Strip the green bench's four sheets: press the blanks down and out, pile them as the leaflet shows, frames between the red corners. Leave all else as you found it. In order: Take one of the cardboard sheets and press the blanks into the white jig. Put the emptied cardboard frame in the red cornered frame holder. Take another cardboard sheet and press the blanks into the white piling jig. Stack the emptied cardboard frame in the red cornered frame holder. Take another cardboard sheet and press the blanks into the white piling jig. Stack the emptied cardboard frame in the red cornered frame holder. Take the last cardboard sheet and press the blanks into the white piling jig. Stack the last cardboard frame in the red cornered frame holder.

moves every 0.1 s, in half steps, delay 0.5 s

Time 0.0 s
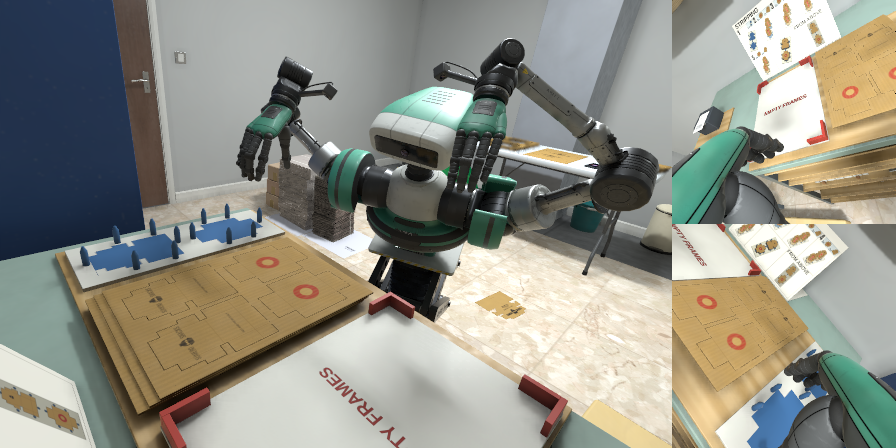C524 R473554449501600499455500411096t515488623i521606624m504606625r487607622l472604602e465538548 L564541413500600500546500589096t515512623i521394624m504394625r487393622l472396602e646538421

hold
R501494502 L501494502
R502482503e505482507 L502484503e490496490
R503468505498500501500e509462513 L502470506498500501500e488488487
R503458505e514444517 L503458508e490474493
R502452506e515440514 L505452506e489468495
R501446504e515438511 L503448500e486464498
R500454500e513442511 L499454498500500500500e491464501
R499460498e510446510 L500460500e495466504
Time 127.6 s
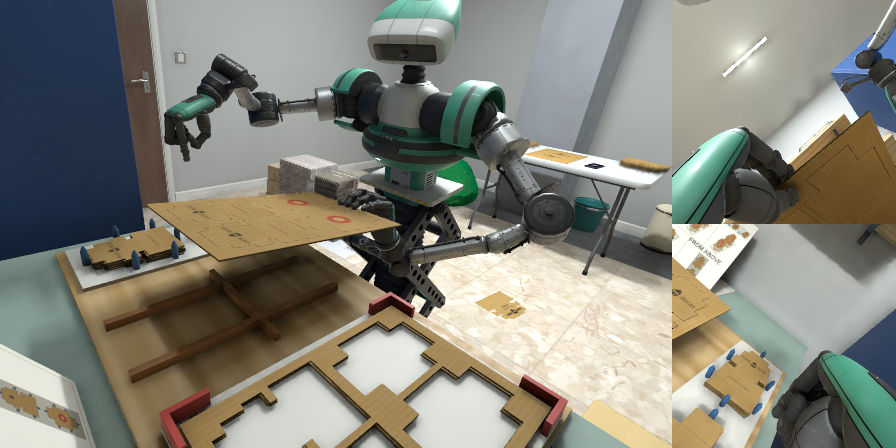C524 R426551446494598482436483425000t521544580i517548624m506544575r490540567l478539560e449538554 L513566429424469443489593465000t516460624i524447626m504448625r488451622l473451609e622567431

hold
Lt497478490i495519491l502501499
hold
hold
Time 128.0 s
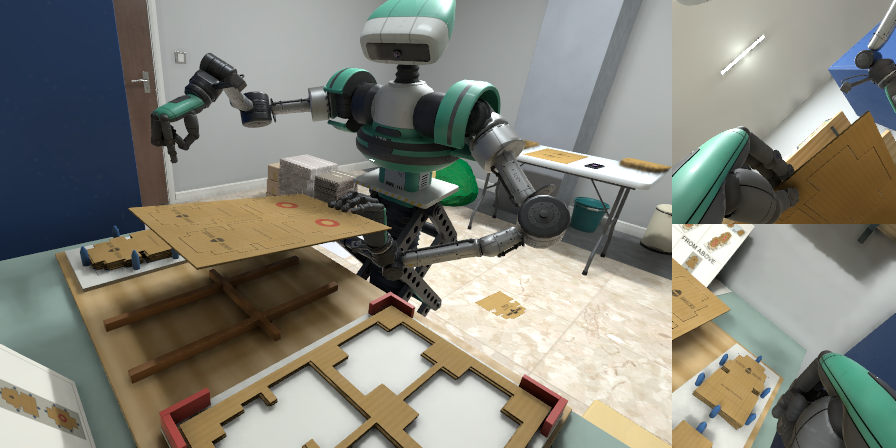C524 R423551443494598482436483425000t521544580i517548624m506544575r490540567l478539560e446538551 L510566426424469442489593465000t516460624i524447626m504448625r488451622l473451609e619567429

hold
Ll501500500
hold
hold
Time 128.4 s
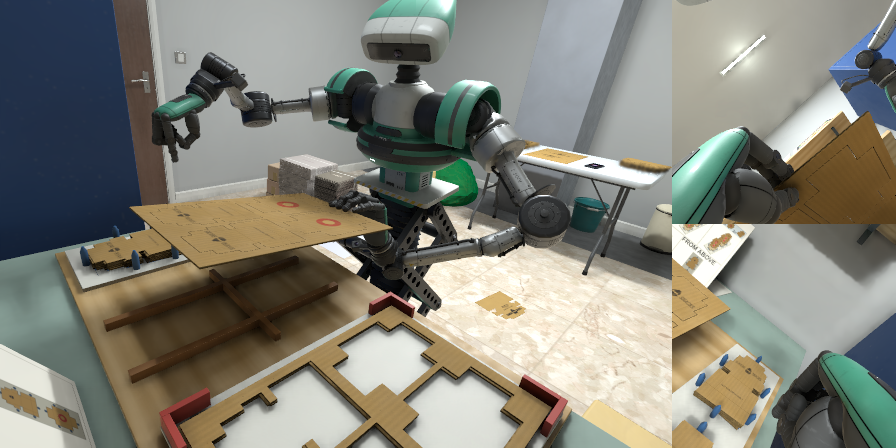C524 R423551444494598482436482425000t521544580i517548624m506544575r490540567l478539560e446538551 L510566426424469443489593465000t516460624i523447626m504448625r488451622l474451609e619567429

R496500493 L483500515
R494500487 L466500530498500501500
R491500482 L455500541i497519492l500500499
R492500479 L449502547499500503500
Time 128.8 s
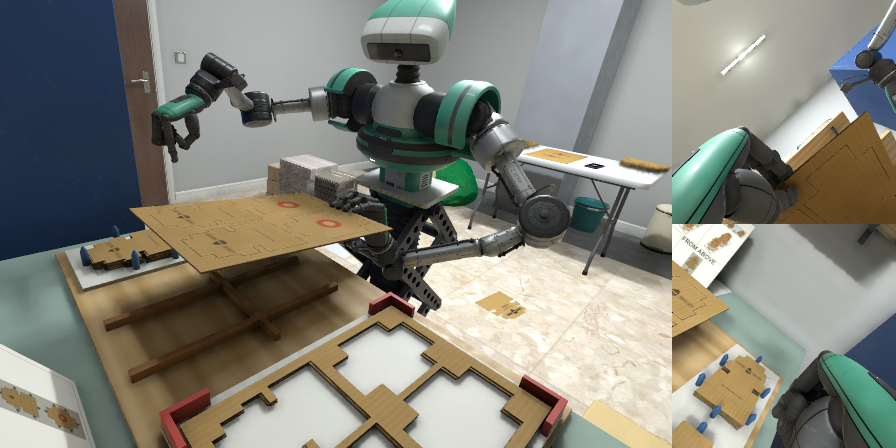C524 R423551444494598482436482425000t521544580i517548624m506544575r490540567l478539560e446538551 L510566426424469443489593465000t516460624i522447626m504448625r488451622l474450609e619567429

R491502477 L443502553497500502500
R489502474 L438500556497500502500l499499500e439536518
R486500473 L435502558e433534521
R487500471 L431502560498502501500e430534528
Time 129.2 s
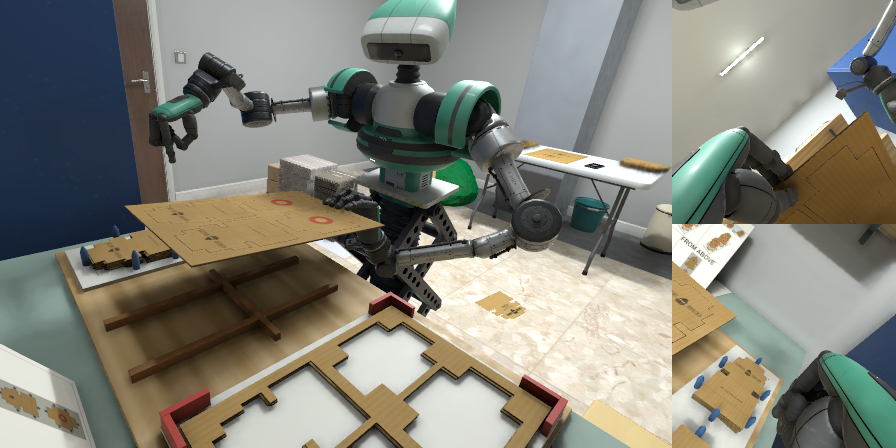C524 R422551441494598482437483425000t521544580i517548624m506544575r490540567l478539560e446538549 L504566432424469443489593464000t516460624i522447626m504448625r488451622l474450609e614571430

R487500471 L430502563498502501500e431532532
R487500471 L432500562497500502500e427526534
R486500469 L434502561e429522538
R486500469 L435502558t499478491l500499501e432518538
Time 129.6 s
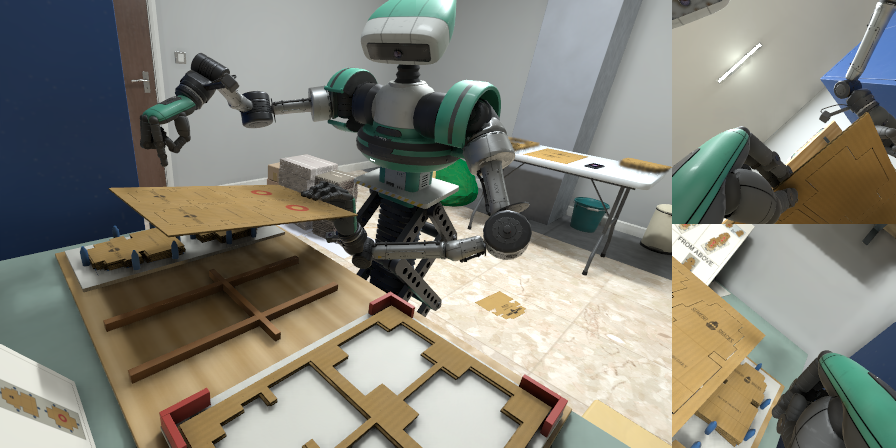C524 R420551436494598482437483425000t521544580i517548624m506544575r490540567l478539560e447537543 L491566443425466443487592463000t515460624i522447626m504448625r488451622l473449608e601580435

R486500469 L439502553500502500500e437512538
R487500471 L442500551e439508539
R488500472 L442500551e441504542
R488500472 L444502550e441502542
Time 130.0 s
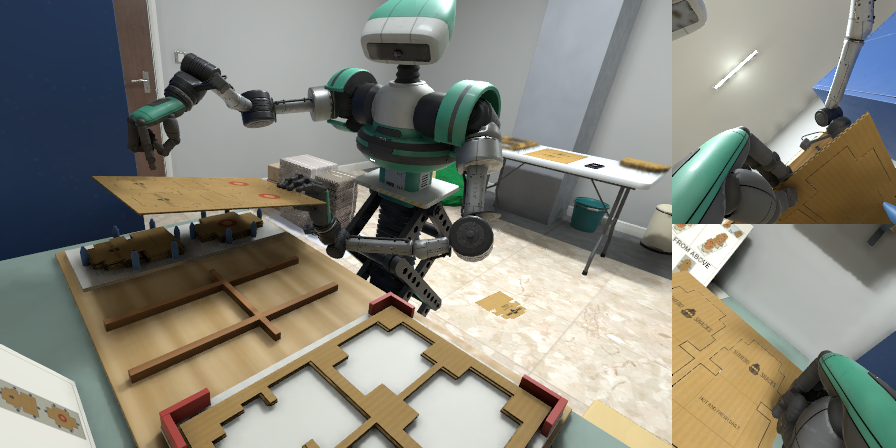C524 R417552429495598483437483425000t521544580i517548624m506544575r490540567l478539560e449535536 L476567457426464443486591461000t515460624i522447626m504448625r488450622l473449608e586586443

R489500474 L451502539
R490500476 L459502525
R491498477 L467504508
R493500481 L474506495501500497500
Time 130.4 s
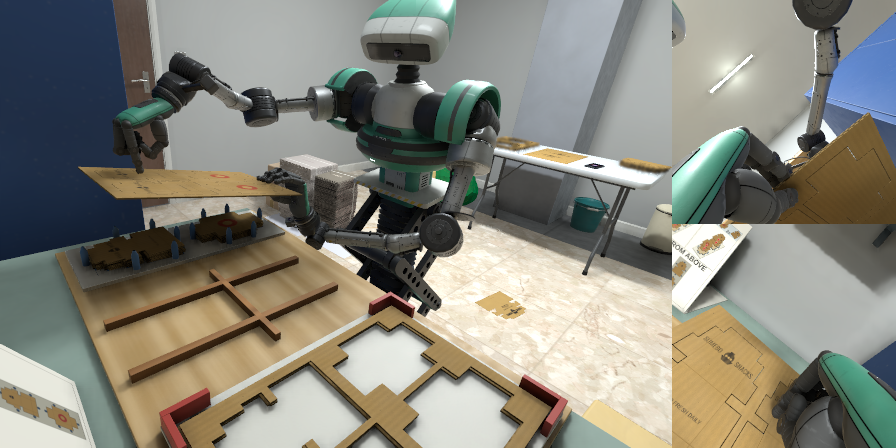C524 R415552423495598483437483424000t521544580i517548624m506544575r490540567l478539560e452533531 L464567467426464444485591461000t515460624i522447626m504448625r488450622l473448609e575588449

R493500485 L479506489
R496498489 L484504489502500499500
L490502495
hold
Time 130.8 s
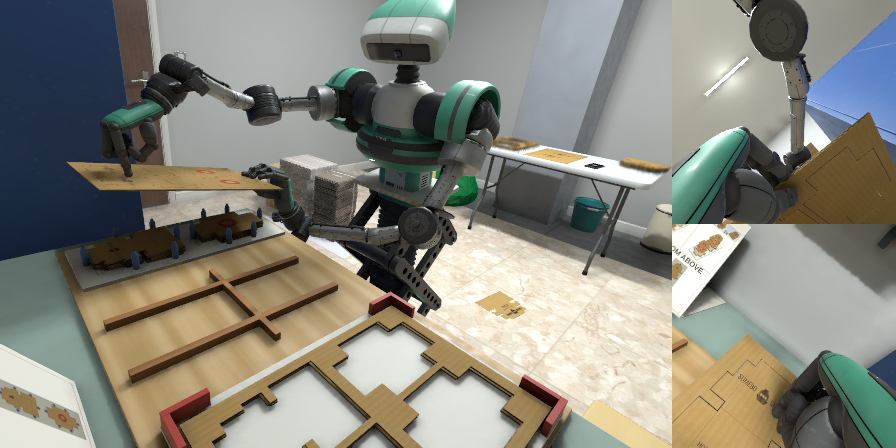C524 R412553418495598483437483424000t521544580i517548624m506544575r490540567l478539560e455531524 L454567474425464444485591461000t515460624i522447626m504448625r488450622l473448609e564588457

R500500500
L502498499
R500500500
L500500500502500499500
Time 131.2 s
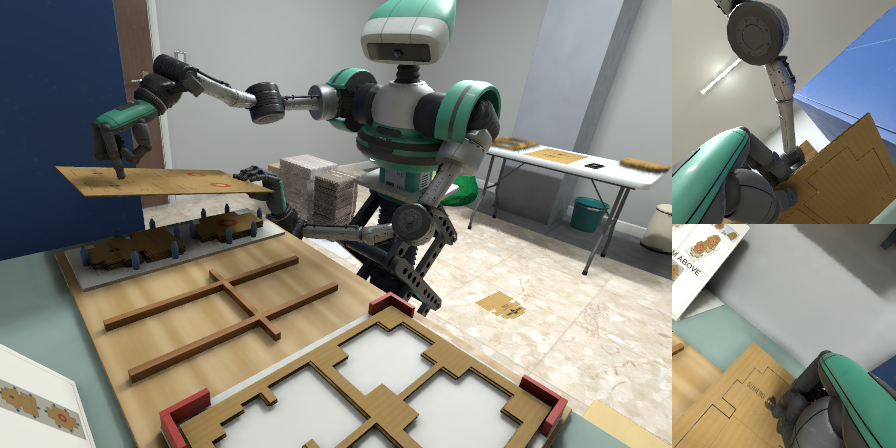C524 R411553415495598483437483424000t521544580i517548624m506544575r490540567l478539560e458529520 L450569472425465443486592462000t515460624i522447626m504448625r488450622l473448609e560587460

R500510500 L498504497506502499500t499480491i498517492l500501500
R500520500 L495510491513502499500t499481492
R500530500 L493514488520502498500t499481492i499516493
R500534500 L492514491522502494500i501514495
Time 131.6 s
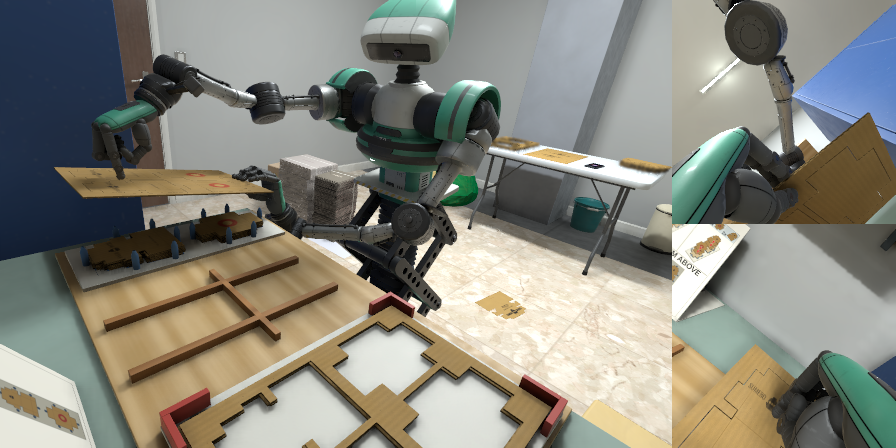C524 R411553414494598482437483424000t521544580i517548624m506544575r490540567l478539560e459529519 L450569472425466443486592462000t515460624i522447626m504448625r488450622l473448609e560586460

R500540500 L494514494520502490500t500482493l500501500
R501542502 L498516497518500487500
R503540501 L502516499519500484500i501516494e520510502
R500540500498500501500 L503518501519500481500e522510501
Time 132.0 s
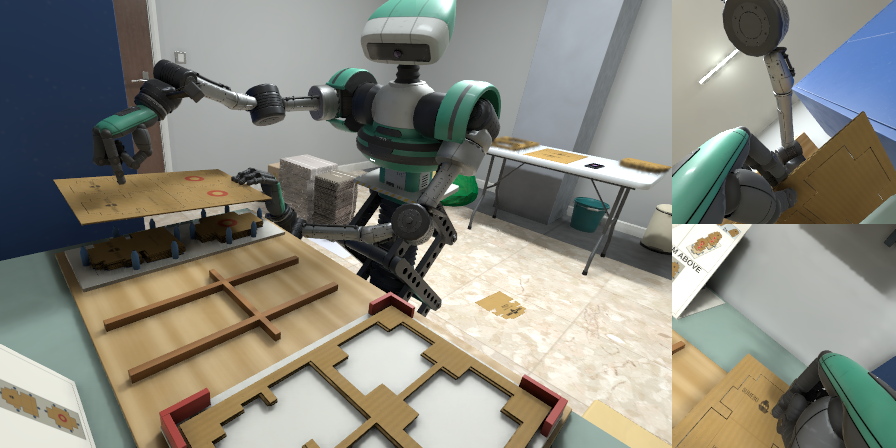C524 R411556414494598483437483425000t521544580i517548624m506544575r490540567l478539560e458530519 L449571470424471442487594469000t514460624i518447626m504448625r488451622l472449609e560587461

R500538500 L501518502518500480500
R500534500 L501518502517500478500
R500526500 L501514502515500482500
R500520500 L503510501512500488500
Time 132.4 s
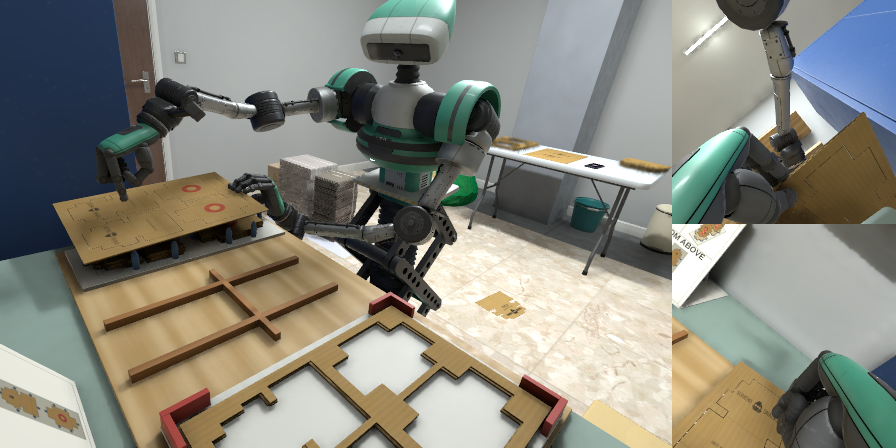C524 R411565415494598483437483425000t521544580i517548624m506544575r490540567l478539560e458534520 L448575469422486439495599484000t514460624i519446626m504447625r488451622l472450609e562589463

R500510500 L501506502506500494500
hold
L500498500
hold
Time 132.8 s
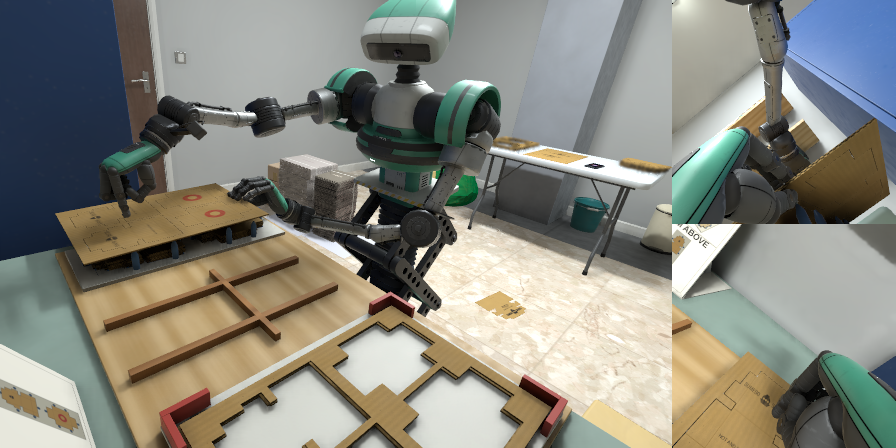C524 R411573414494598482437482425000t521544580i517548624m506544575r490540567l478539560e458539521 L448580469421507439510599497000t514461624i522448626m504448625r488450622l472450609e567591464

R503500501 L500498500502500499500
R503506501500498500500 L500498500t501481492r501503498l500501500
R501514502 L499496498503500501500
R501518502 L499496498
R500518500 L498496501i498514494r500502499
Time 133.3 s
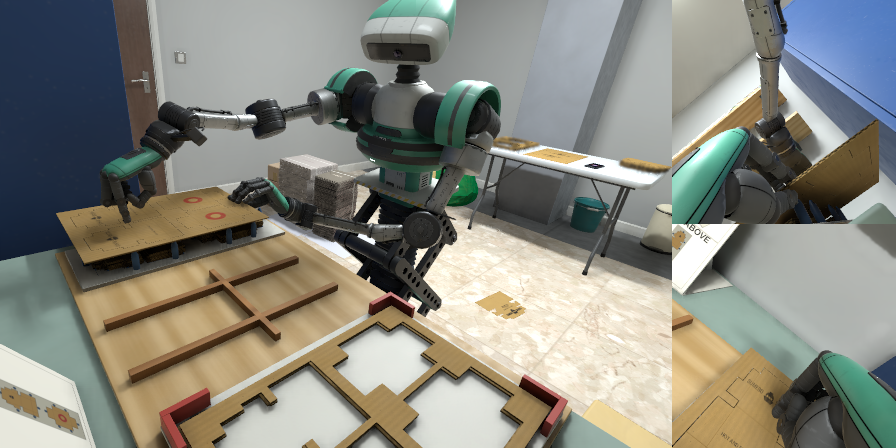C524 R411575414494598482437482425000t521544580i517548624m506544575r490540567l478539560e458540521 L448581469422512439514599501000t514461625i522448626m504448625r488451622l472450609e568592466

R500520500
R502522499502500499500 L500498500
R502522499
R500518500
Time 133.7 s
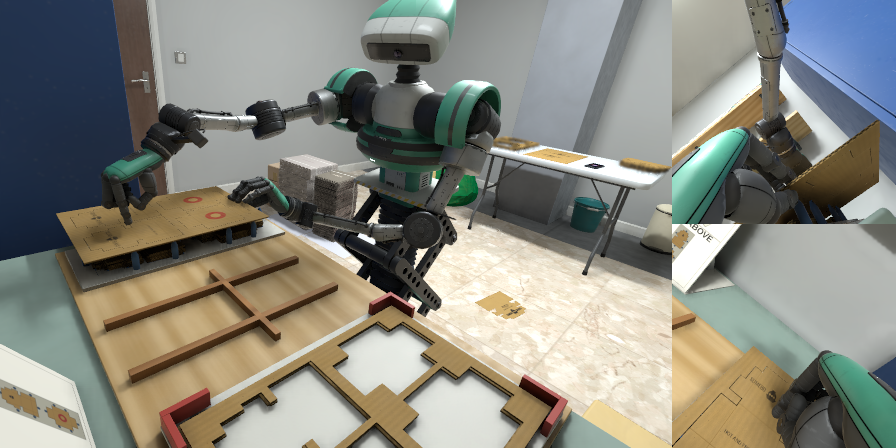C524 R411576415494598482437482424000t521544580i517548624m506544575r490540567l478539560e458541522 L448580469422513439514599502000t515462624i522448626m504448625r488450621l472450609e569592466

R501506502
R504490502
R508468505e488486512
R510452508 Lt502480492i498513494l500501500
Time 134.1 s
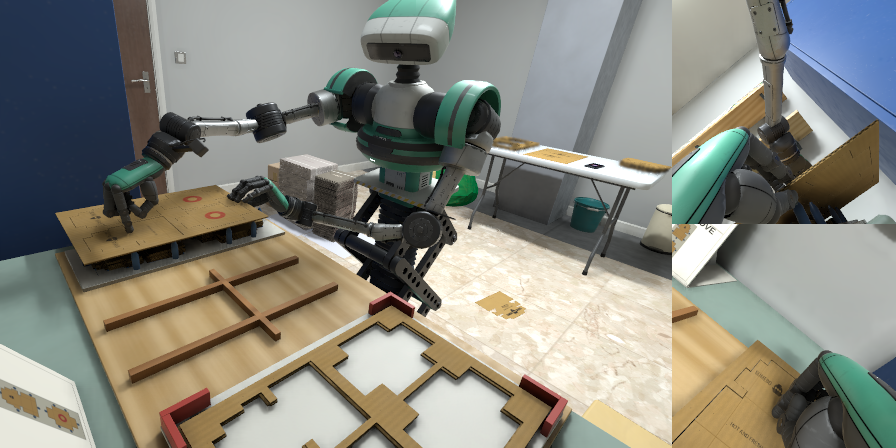C524 R411580415494598482437483424000t521544580i517547624m506544575r490540567l478539560e459542522 L447580469422513439514599502000t514462624i521449626m504448625r488450621l472451609e568592466

R518462517 L504498502
R527480526 L506500506
R548496546 L512500512i501511495
R570500563 L518498517
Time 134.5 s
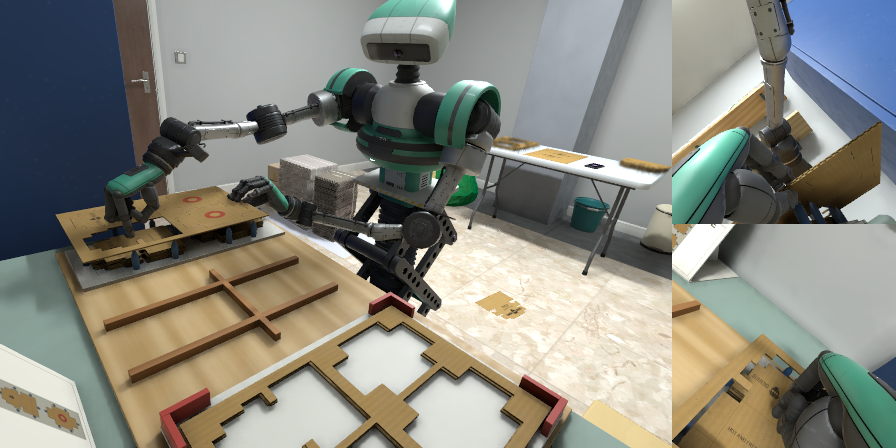C524 R411582415495598483437483424000t521544580i517547624m506544575r490540567l478539560e459543522 L447580469422513439514599502000t514462624i521449626m504448625r488450621l472451609e568592466

R581502573 L521498520
R585502575e479518578 L520500518
R585504575e483512573 L514500512t503481493i500513495
R581506573e488510566 L510500508
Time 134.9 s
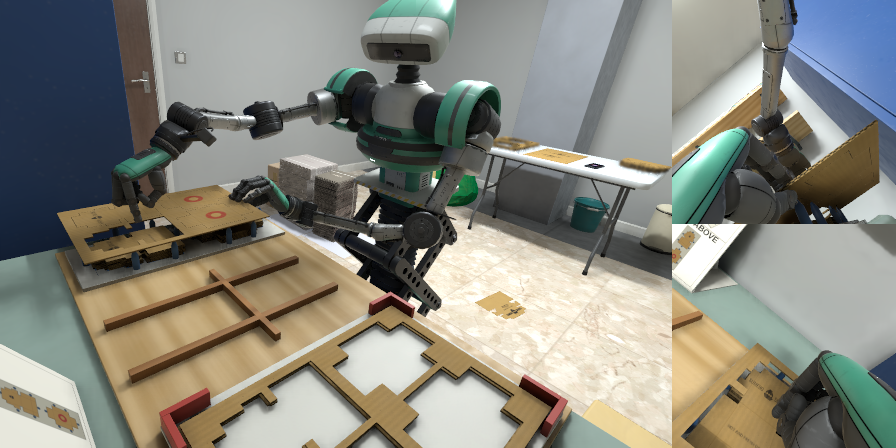C524 R416574419494598482437482424000t521544580i517547624m506544575r490540567l478539560e453544531 L448580470422513439514599502000t514461624i518448626m504448625r488450621l472452609e569593466

R571508564
R557508552
R538516533
R522528517
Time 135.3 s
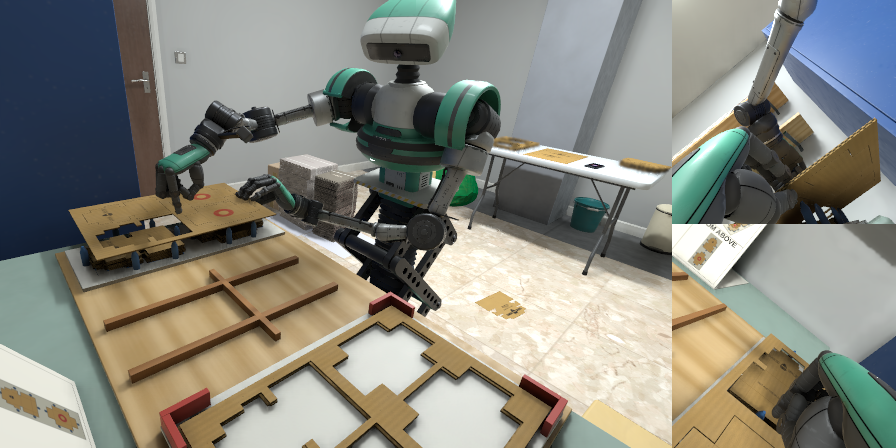C524 R433574435493598481437481425000t521544580i517547624m506544575r490540567l478539560e449549549 L452580473422513439514599502000t514461624i520448626m504447625r488450621l472452609e572594467

R509532507 L500500500
R501528502
R499522498
R500510500
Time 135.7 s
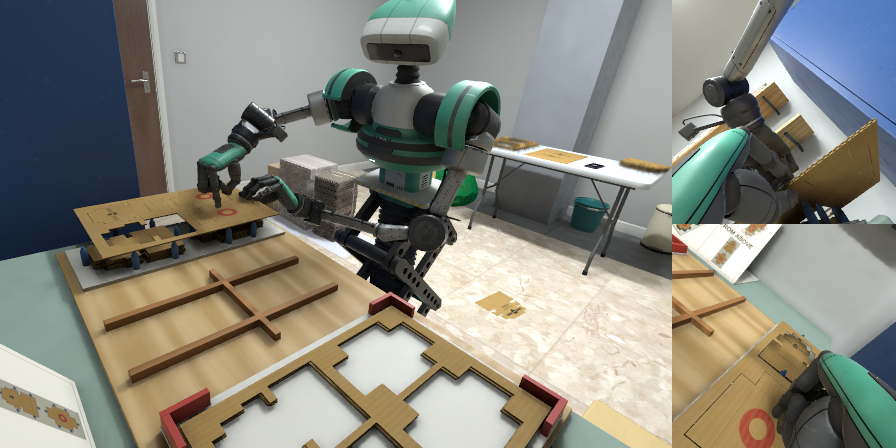C524 R446576447493598481437481425000t521544580i517547624m506544575r490540567l478539560e448551558 L453580474422513439514599502000t514461624i520448626m504447625r488450621l472452609e573595467

R500488500
R500462500
R502436499 L501496502498500504500
R499422498e490466487 L503490501493500509500
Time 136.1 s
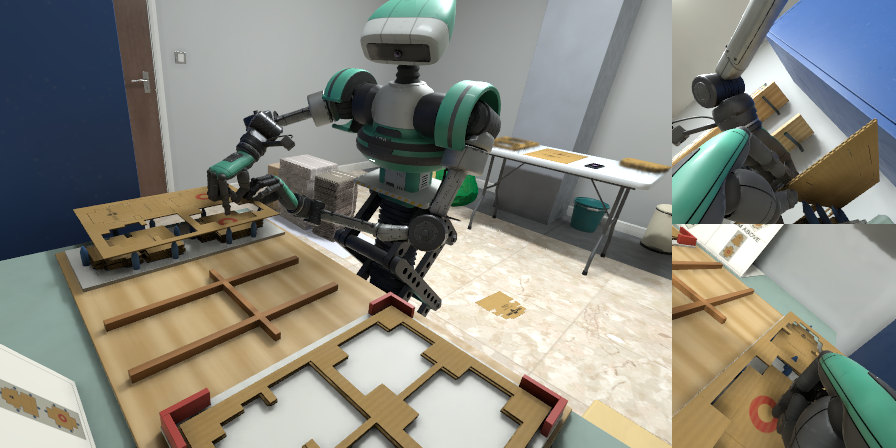C524 R448581449494598482437482424000t521544580i517548624m506544575r490540567l478539560e449553559 L453580474422513439514599502000t514461624i520448626m504448625r488450621l472452609e573595467

R494420494 L504480502486500515500
R487424489 L504474502479500524500
R480438482 L504470502477502528500t504481493r500502499e472484477
R474452476 L504470502476502526500e472482477
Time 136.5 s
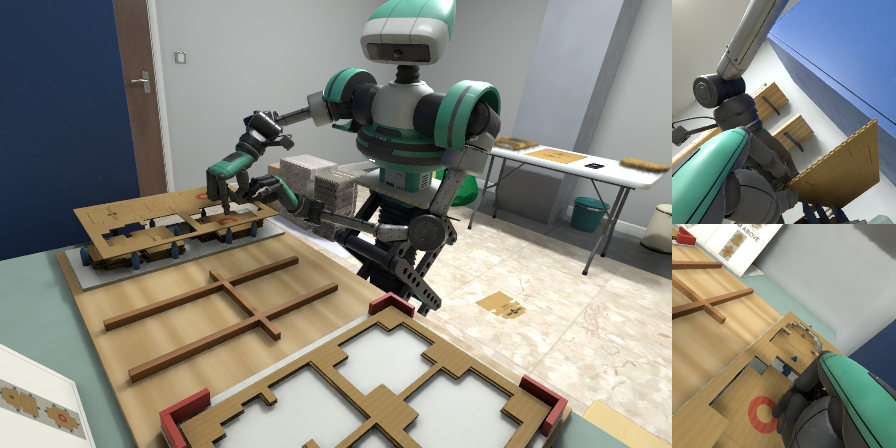C524 R448579448494598482437482424000t521544580i517548624m506544575r490540567l478539560e448552559 L453580474422513439514599502000t514461624i520448626m504448625r488450621l472452609e573595467

R469474472 L509474499480500521500
R463490466 L516480495486500515500
R454498458 L534488475490500511500
R447500450 L551492453492500507500
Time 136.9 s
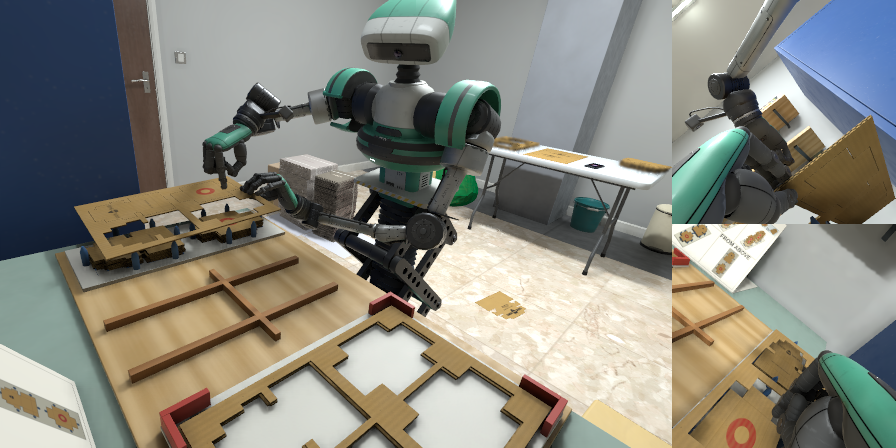C524 R446561447494598482437482424000t521544580i517548624m506544575r490540567l478539560e446544554 L454575475421494439500600490000t515460624i520447626m504448625r488450621l472451609e569592464

R441502444 L557494443496500505500e553496449
R437502442 L554496442497500502500e552492450
R435500443 L546498440496498500500e551488453
R436500445 L537500441495498496500
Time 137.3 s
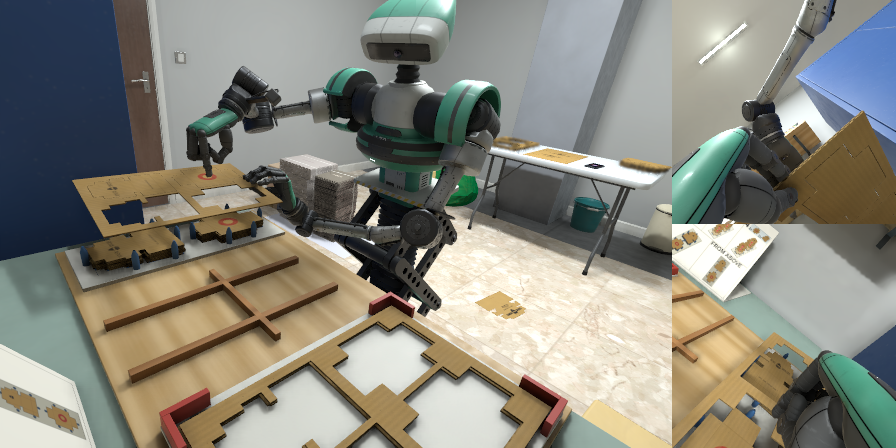C524 R440557441495598483437483424000t521544580i517548624m506544575r490540567l478539560e447542549 L456570475423477441487597479000t515460624i520446626m504447625r487450621l472451609e567590461

R440500447 L519498446495500496500
R447500450 L502500457495500496500
R456500461 L486502462495500496500
R466498471 L478506467497500495500t502482493i500515494m500502499r500501500l499501500
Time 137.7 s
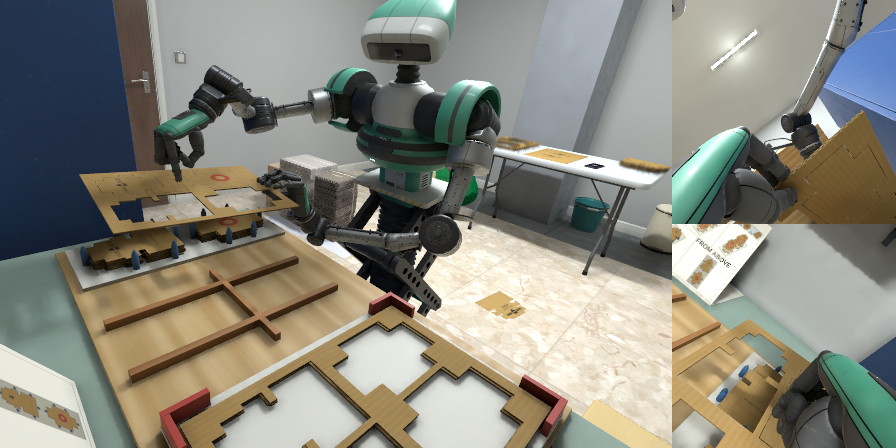C524 R426557428495598483437484424000t521544580i517548624m506544575r490540567l478539560e450539536 L468568462423472442484595474000t515460624i520446626m504447625r487450621l472451609e580589449

R482498485 L483502480498498497500
hold
R498498501
hold
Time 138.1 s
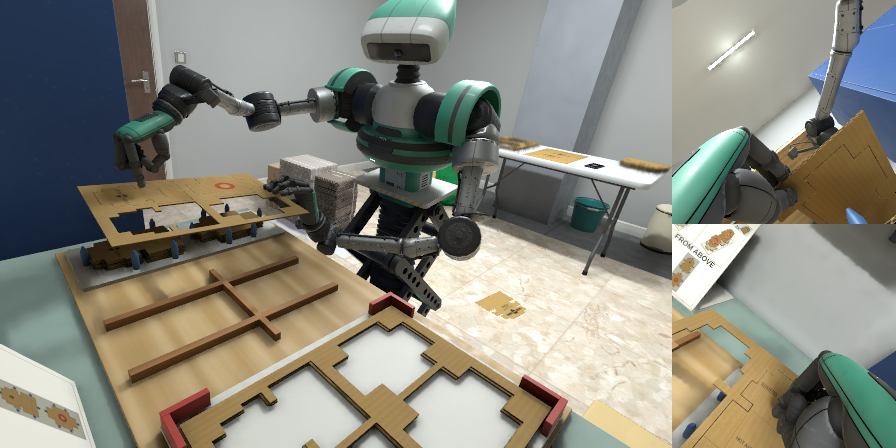C524 R416558418496598483437484424000t521544580i517548624m506544575r490540567l478539560e455535525 L472568452423472443487595471000t515460624i520446626m504447625r487450621l472451609e585587444

hold
R502508499 L499506498502500496500
R500516500 L499512498504498495500
R500522500498500501500 L498514497504498495500
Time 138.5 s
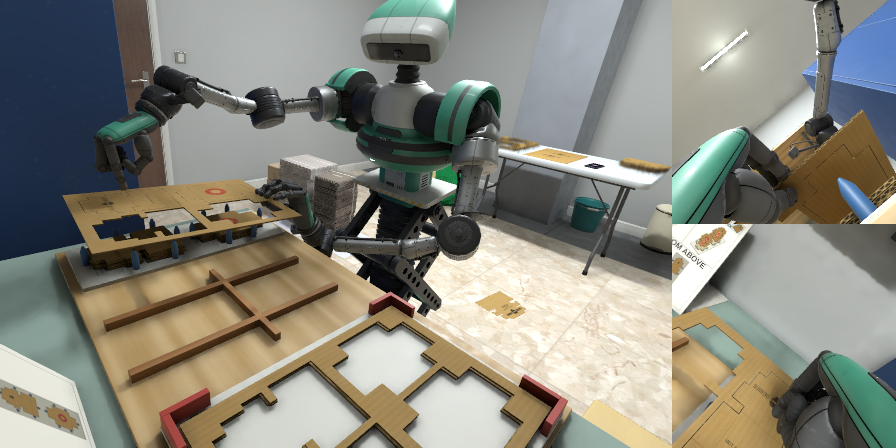C524 R411558415495598483437484424000t521544580i517548624m506544575r490540567l478539560e458532520 L468569448422474443490595470000t515460624i520446626m504447625r487450622l471451610e583586443

R500528500 L498514497506498494500
R500532500 L499516498507498491500
R500530500 L500516500510498489500e510502501
R500532500500502500500 L503516501512498486500
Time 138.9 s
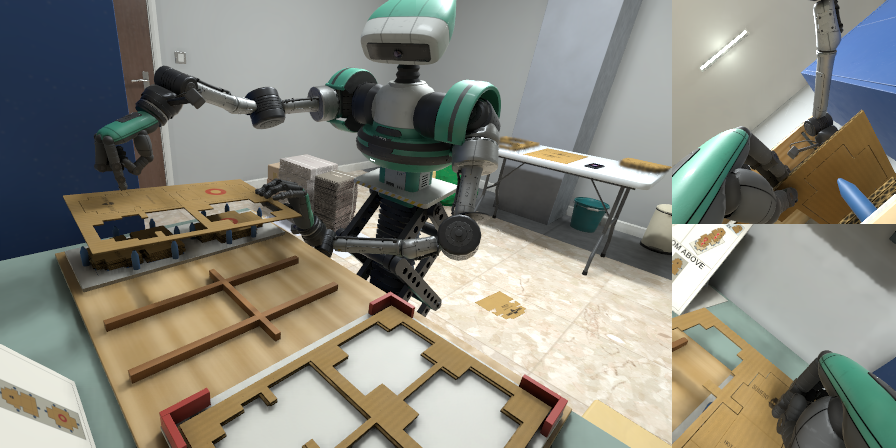C524 R411558415495598483437483424000t521544580i517548624m506544575r490540567l478539560e458532520 L468570448422475443491595470000t515460624i520446626m504447625r487450622l471451610e583586443

R500530500e498508504 L501518502516500481500
R500528500e498506504 L500518500518500480500
R500526500 L502516499518500480500
R500522500 L501514502516500484500t501482493l501500499
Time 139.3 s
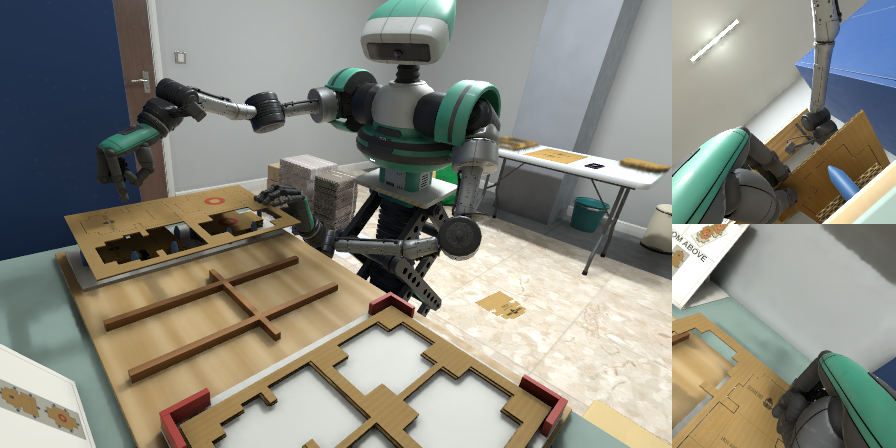C524 R411565414494598482437482424000t521544580i517548624m506544575r490540567l478539560e458536521 L468574447422483440498597475000t515460624i520446626m504447625r487450622l471451610e585587444

R500516500 L501510502513500487500
L501504502508500493500
R500502500 L500502500502500496500
hold
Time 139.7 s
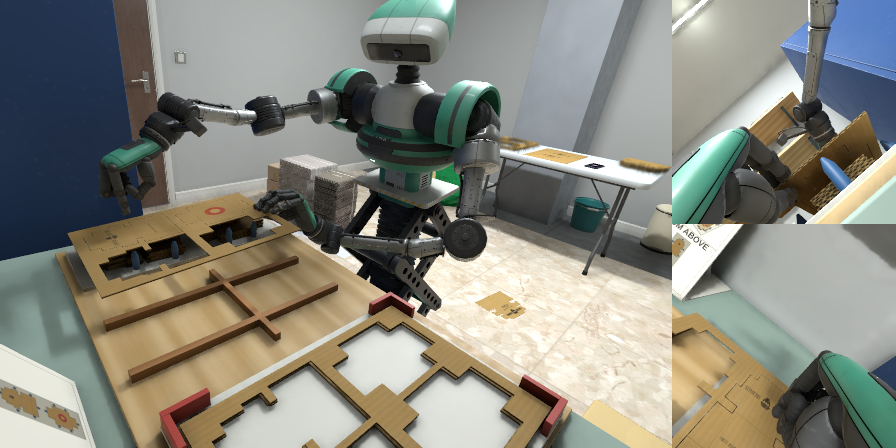C524 R411571414494598482437482425000t521544580i517548624m506544575r490540567l478539560e458538521 L468578447421499439509599486000t515460624i520446626m504447625r487450622l471452609e588588445

hold
R501504502
R501512502 L500498500
R501516502
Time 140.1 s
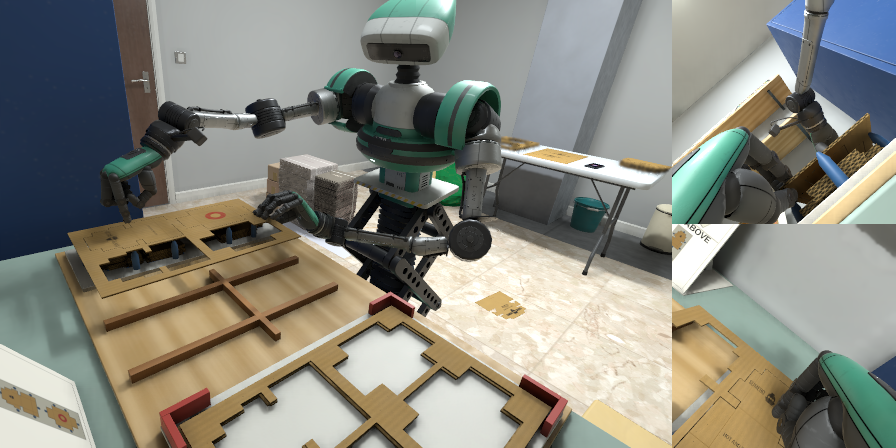C524 R411575414494598482437482425000t521544580i517548624m506544575r490540567l478539560e458539521 L468581447421512440519598495000t515460624i520446626m504448625r487450622l473452608e591589446

R500518500 L497498499501500502500
R500520500
R500520500
R500518500
